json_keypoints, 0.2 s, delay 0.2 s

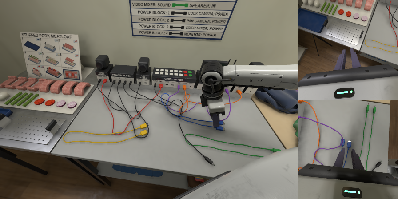R 326 -425 55, -20 -34 -92, -85 52 0, 27. L 452 360 166, 50 0 -87, 0 -100 0, 20. Base. Head -22 45. Camera 146 -30 504, 66 -26 -71, -37 -93 0
{"right": {"points": [349.7, -384.4, 165.8, 345.4, -436.8, 55.4, 305.6, -412.4, 55.2]}, "left": {"points": [391.8, 359.8, 269.8, 451.8, 339.9, 165.9, 451.9, 379.5, 166.0]}, "base": [0.0, 0.0, 0.000], "head": [-0.377, 0.784]}

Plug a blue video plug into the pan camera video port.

{"right": {"points": [335.9, -406.0, 158.0, 328.2, -458.0, 47.7, 290.0, -431.1, 47.5]}, "left": {"points": [391.8, 359.5, 269.9, 451.8, 339.7, 166.0, 452.0, 379.3, 166.1]}, "head": [-0.375, 0.784]}
